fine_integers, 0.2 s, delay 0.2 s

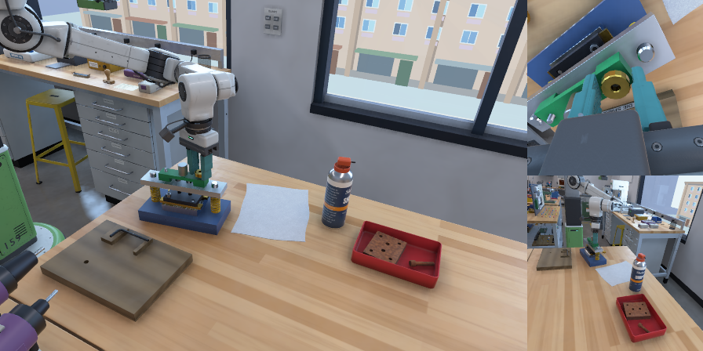R 812 49 155, 0 0 -100, 96 -27 0, 35. Base. Camera 1278 -690 667, -31 80 -51, 92 38 4
81215,4937,15476,25004,19010,-93,3545,0,0,0

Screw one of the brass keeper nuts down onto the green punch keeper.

81269,5003,15469,16790,26539,-98,2345,-12,-1,0
